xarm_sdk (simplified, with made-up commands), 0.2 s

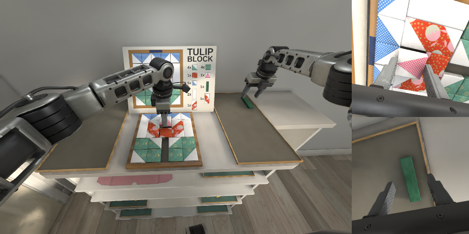R 598 -493 56, 20 -4 -98, -18 -98 0, 58. L 508 -42 49, 0 0 -100, -99 14 0, 48. Base. Head -11 42. Camera 122 -15 410, 73 -14 -67, -18 -98 0
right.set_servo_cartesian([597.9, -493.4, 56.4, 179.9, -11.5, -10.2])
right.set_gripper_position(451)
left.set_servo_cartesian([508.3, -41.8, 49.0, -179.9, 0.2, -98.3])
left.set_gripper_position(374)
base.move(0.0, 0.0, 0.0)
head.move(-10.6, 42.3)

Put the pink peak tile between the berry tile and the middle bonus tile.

right.set_servo_cartesian([598.1, -492.4, 49.4, 179.8, -11.5, -10.1])
right.set_gripper_position(281)
left.set_servo_cartesian([508.5, -40.9, 47.9, -180.0, 0.1, -98.2])
left.set_gripper_position(281)
base.move(0.0, -0.1, 0.0)
head.move(-10.5, 42.4)
